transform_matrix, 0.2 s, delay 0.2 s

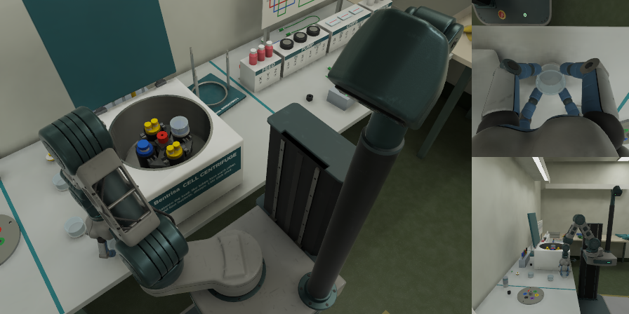R 244 -338 36, 0 0 -100, 71 -70 0, 54, tips 0 -36 158, 37 0 158, 0 37 158, -36 0 158. Base. Camera 279 302 1053, -39 -51 -77, -78 62 -1
matrix: 0.704 0.710 0.003 0.244 0.710 -0.704 -0.001 -0.338 0.001 0.002 -1.000 0.036; gripper: 0.054; thumb: 0.000 -0.036 0.158; index: 0.037 0.000 0.158; middle: 0.000 0.037 0.158; ring: -0.036 0.000 0.158
base: 0.000 0.000 0.000

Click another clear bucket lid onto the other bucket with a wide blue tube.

matrix: 0.706 0.708 0.003 0.244 0.708 -0.706 0.000 -0.338 0.002 0.002 -1.000 0.036; gripper: 0.036; thumb: 0.000 -0.012 0.146; index: 0.000 0.000 0.139; middle: 0.000 0.000 0.139; ring: 0.001 0.000 0.139
